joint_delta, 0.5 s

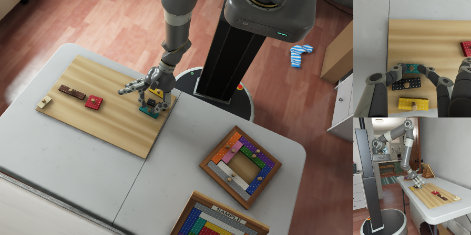R joints 34 61 -14 133 -14 -59 108, 402 -285 53, 52 -17 -84, -24 -97 5, 25, tips 0 -25 176, 30 122 159, 0 24 178, -30 125 157. Torso joints 869. Camera 880 -147 1015, -43 -2 -90, -26 96 10

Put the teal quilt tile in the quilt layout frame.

R504518505489509493496486t500507500i500503497m500492500r500500500
